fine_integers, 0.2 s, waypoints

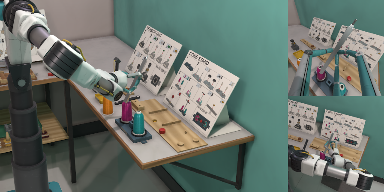R 482 -186 250, 76 58 -30, 47 -81 -36, 9, tips 0 -17 199, 5 7 197, -5 7 197. Base. Camera -213 -1968 1037, 34 84 -41, 93 -38 0
48207,-18610,24951,-21323,-2814,-13672,925,0,-1686,19872,461,664,19674,-471,661,19650,0,0,0

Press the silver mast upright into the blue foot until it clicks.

47285,-19224,24098,-21983,-2271,-15701,42,0,-86,19368,-649,-524,19073,713,-445,19050,-4,10,0
